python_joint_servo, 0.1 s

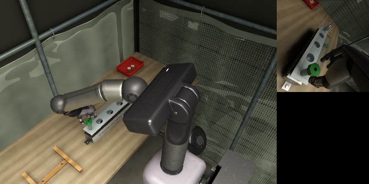R joints 141 -12 27 76 -35 -91 139, 491 -40 143, 0 0 -100, -18 -98 0, 27, tips 13 12 104, 12 67 105, 5 36 62, -8 34 55. Torso joints 715. Base. Camera -101 347 977, 44 -55 -71, -79 -62 -1
arm.servo_j([2.461, -0.214, 0.472, 1.329, -0.610, -1.590, 2.421])
arm.gripper.move(0.027)
arm.move_thumb(0.013, 0.012, 0.104)
arm.move_index(0.012, 0.067, 0.105)
arm.move_middle(0.005, 0.036, 0.062)
arm.move_ring(-0.008, 0.034, 0.055)
torso.move(0.715)
base.move(0.000, 0.000, 0.000)

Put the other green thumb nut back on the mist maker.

arm.servo_j([2.672, -0.074, 0.520, 1.660, -0.771, -1.410, 2.258])
arm.move_middle(0.005, 0.037, 0.061)
